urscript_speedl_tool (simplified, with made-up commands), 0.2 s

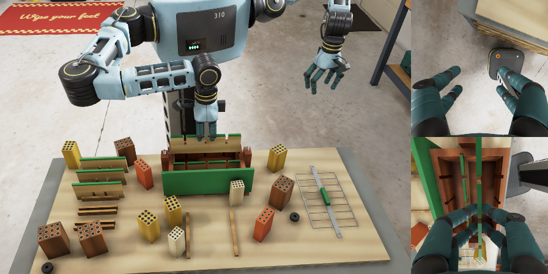R 3 665 738, 0 100 0, -6 0 100, 0, tips 19 -7 129, 19 8 130, -19 8 131, -19 -7 131. L 395 643 971, 0 100 0, -93 0 -36, 59, tips 19 38 131, 19 -38 131, -19 -38 131, -19 38 131. Base. Camera 1681, 0 67 74, 100 0 0

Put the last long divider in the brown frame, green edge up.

right: speedl(in_tool([-0.001, -0.002, 0.012, -0.04, 0.00, 0.00]), a=5)
right: rq_move(255)
right: set_thumb([0.000, 0.000, 0.000])
right: set_index([0.000, 0.000, 0.000])
right: set_middle([0.000, 0.000, 0.000])
right: set_ring([0.000, 0.000, 0.000])
left: speedl(in_tool([0.000, 0.000, 0.000, 0.00, 0.00, 0.00]), a=5)
left: rq_move(118)
left: set_thumb([0.000, 0.000, 0.000])
left: set_index([0.000, 0.000, 0.000])
left: set_middle([0.000, 0.000, 0.000])
left: set_ring([0.000, 0.000, 0.000])
set_base([0.000, 0.000, 0.00])
